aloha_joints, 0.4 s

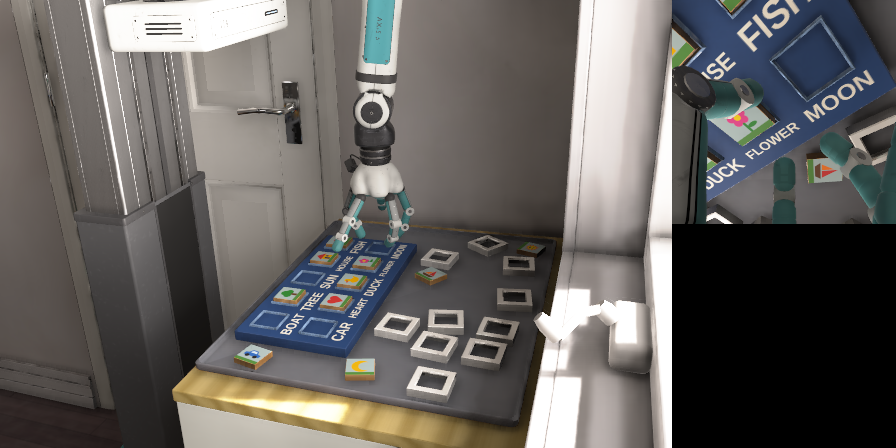R joints -13 69 118 1 -7 17, 387 79 77, 0 0 -100, 100 -8 0, 57, tips 0 -36 147, 113 -37 129, 21 30 147, -21 30 147, -113 -36 129. Torso joints 936. Camera 790 -1118 612, -35 86 -37, 93 36 -6
[-0.235, 1.197, 2.061, 0.012, -0.120, 0.299, 0.36, 0.000, -0.036, 0.147, 0.113, -0.037, 0.129, 0.021, 0.030, 0.147, -0.021, 0.030, 0.147, -0.113, -0.036, 0.129, 0.936]

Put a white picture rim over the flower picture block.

[-0.268, 1.246, 1.780, -0.005, 0.113, 0.406, 0.36, 0.000, -0.037, 0.147, 0.113, -0.037, 0.129, 0.021, 0.030, 0.147, -0.021, 0.030, 0.147, -0.113, -0.036, 0.129, 0.936]
